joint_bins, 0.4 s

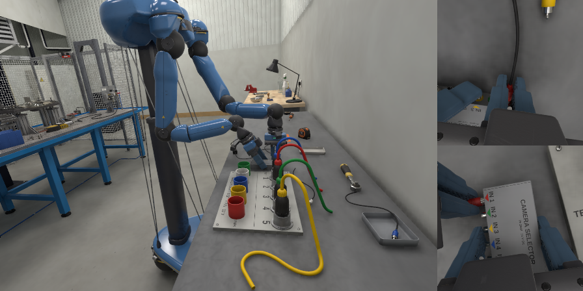R joints -10 -18 116 -8 -67 15, 437 -185 21, 53 -4 -85, -7 -100 0, 68. L joints -39 30 64 4 -91 124, 491 -137 20, -1 -8 -100, 100 -9 0, 11. Torso joints 743. Base. Camera 438 -1172 444, -19 93 -31, 98 18 -9

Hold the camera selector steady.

129 128 128 129 128 127 136 128 128 128 129 129 129 0 128 128 128 128
